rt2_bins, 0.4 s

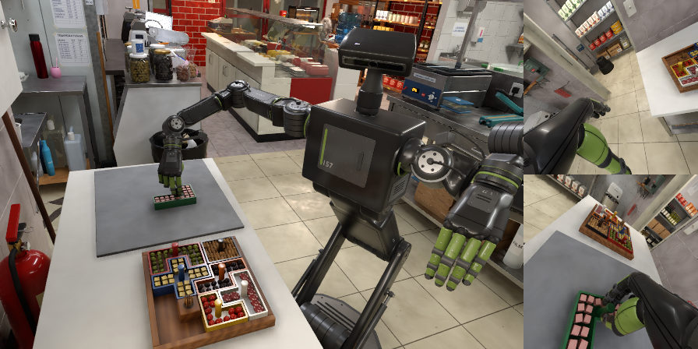R 351 -467 60, -1 1 -100, 64 77 0, 9, tips 15 30 124, 24 55 126, 6 55 125, -10 41 66, -21 40 59. L 343 362 305, 0 0 -100, -100 0 0, 96, tips 15 12 123, 21 -106 124, 4 -106 125, -13 -107 122, -28 -104 102. Base. Camera 909 440 684, -65 -60 -46, -70 71 7

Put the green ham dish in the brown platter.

0 128 128 130 128 128 128 255 128 135 126 128 128 127 128 123 127 128 128 126 128 128 126 128 128 128 128 128 128 0 128 128 128 128 128 128 128 128 128 128 128 128 128 128 128 128 128 128
